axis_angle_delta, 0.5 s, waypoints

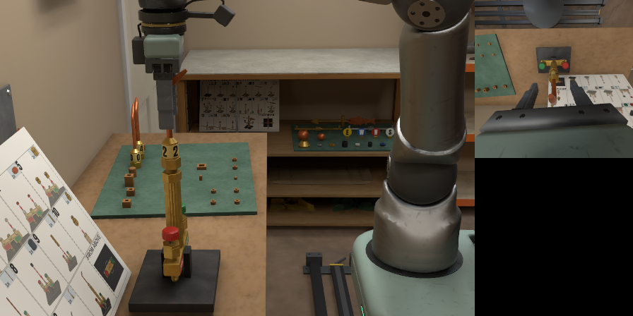R 444 102 294, 1 0 -100, -8 100 0, 65. Base. Camera 291 985 549, 5 -94 -35, -100 -5 -2

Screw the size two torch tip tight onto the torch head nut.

position: -0.1 0.0 0.0; rotation: 0.00 0.01 1.00 18.7; gripper: 7.6
base: 0.0 0.0 0.0
